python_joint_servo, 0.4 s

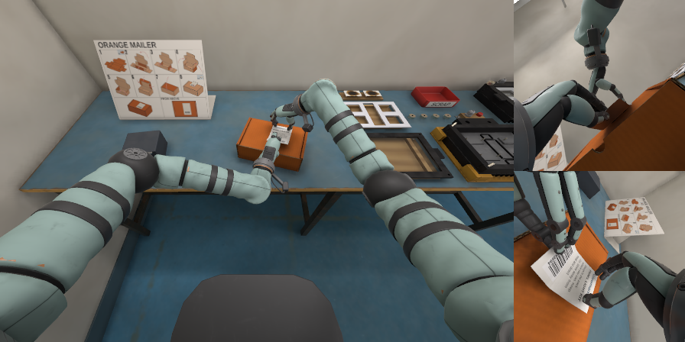R joints 63 21 -20 64 75 -81 -19, 673 -93 99, 22 -7 -97, 44 90 4, 39, tips 13 14 104, 17 65 105, 4 66 105. L joints 78 22 -97 87 120 91 -89, 589 -68 103, 81 -24 -53, -51 15 -85, 0, tips 13 -34 104, 17 -43 105, 3 -44 105. Torso joints 204. Base. Head 0 46. Camera 164 0 553, 56 0 -83, 0 -100 0
right.servo_j([1.102, 0.374, -0.355, 1.109, 1.309, -1.411, -0.335])
right.gripper.move(0.039)
right.move_thumb(0.013, 0.014, 0.104)
right.move_index(0.017, 0.065, 0.105)
right.move_middle(0.004, 0.066, 0.105)
left.servo_j([1.363, 0.384, -1.695, 1.526, 2.087, 1.588, -1.545])
left.gripper.move(0.000)
left.move_thumb(0.013, -0.034, 0.104)
left.move_index(0.017, -0.043, 0.105)
left.move_middle(0.003, -0.044, 0.105)
torso.move(0.204)
base.move(0.000, 0.000, 0.000)
head.move(0.002, 0.799)

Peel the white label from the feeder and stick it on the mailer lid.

right.servo_j([1.089, 0.361, -0.359, 1.079, 1.290, -1.367, -0.375])
right.move_thumb(0.013, 0.013, 0.104)
right.move_middle(0.004, 0.065, 0.104)
left.servo_j([1.364, 0.384, -1.692, 1.526, 2.104, 1.576, -1.544])
left.move_thumb(0.013, -0.033, 0.104)
left.move_index(0.017, -0.045, 0.105)
left.move_middle(0.003, -0.045, 0.105)
base.move(0.000, 0.000, 0.001)
